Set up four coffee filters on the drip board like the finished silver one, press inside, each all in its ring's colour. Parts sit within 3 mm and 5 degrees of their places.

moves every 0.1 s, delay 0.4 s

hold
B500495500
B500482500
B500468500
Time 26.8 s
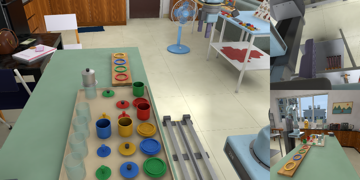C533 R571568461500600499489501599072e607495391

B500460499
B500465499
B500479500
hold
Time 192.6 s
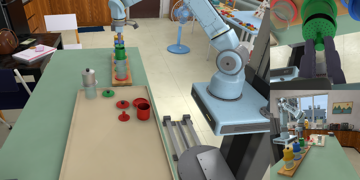C533 R477601533500600500490500600013e550522510

R500505500
R500507500
R500509500
R500513500
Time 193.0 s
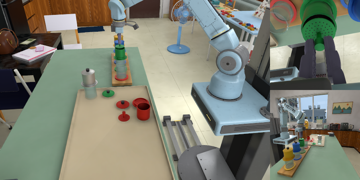C533 R477602534500600500490500600013e550522510

R500520500
R500522499
R500519499
R500511500
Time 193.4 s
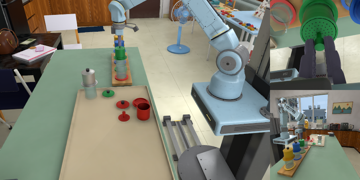C533 R477606534500600500490500600013e549523511

R500505500
hold
hold
R500501500500500500510
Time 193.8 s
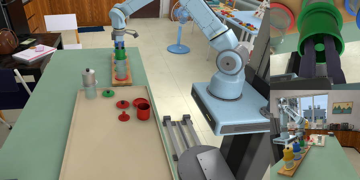C533 R477614533500600500490500600013e547525512

R500501500500500500507
hold
hold
R500494500
R500484499
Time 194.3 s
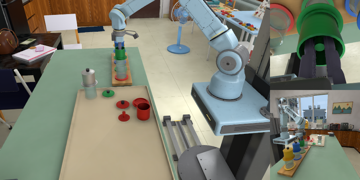C533 R477614533500600500490500600014e547526512

R500475495
R498471489500499500500
R496476478500498500500e505490490
R493490465500497500500
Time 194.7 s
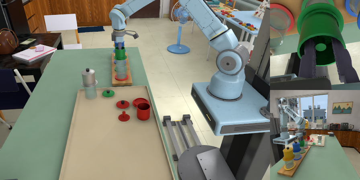C533 R477613533500600500490500600023e547525512

R492505455500496500500
R491516450500496500500
R491522452500497500500
R491526452499496500500
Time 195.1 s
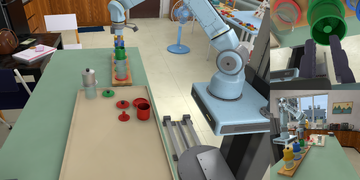C533 R476602528500600500489500599020e550521508

R491527453499496500500
R492528455500497500500
R492530454500497500500
R492530456500496500500
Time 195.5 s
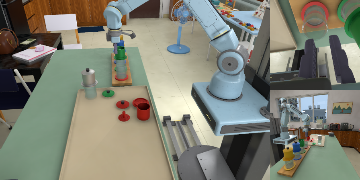C533 R473608508500600500483500599020e546520500

R493531459500496500500
R493531464500497500500
R495527472500498500500
R497522484
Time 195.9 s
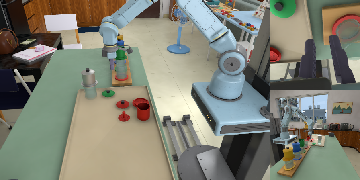C533 R470620488500600500478500598020e538524493

R499515493
hold
hold
hold
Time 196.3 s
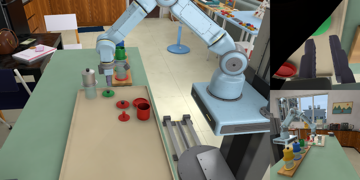C533 R467635471500600500473500596020e528533484

hold
R500508500500500500509
R500515500
R500514500500499500500e494508505
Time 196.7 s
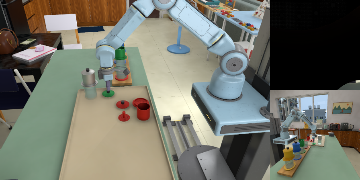C533 R467637470500600500473500596020e528533484

R500508500e497505505
R500504500e499502501
hold
R500500500
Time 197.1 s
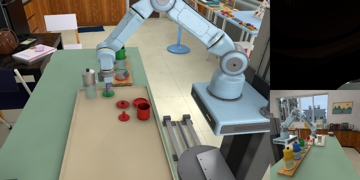C533 R467642470500600500473500596029e526536485

hold
R500500500500500500472
hold
hold
hold
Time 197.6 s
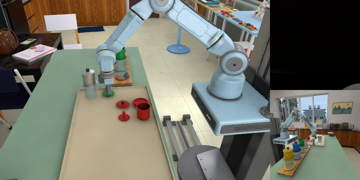C533 R467643470500600500472500596029e525537485

hold
hold
R500498500
R500490501
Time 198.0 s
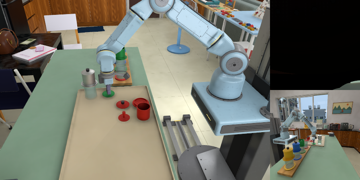C533 R467643470500600500472500596015e525537485

R500480503
R502468510500501500500
R504459519500502500500
R506458529500503500500
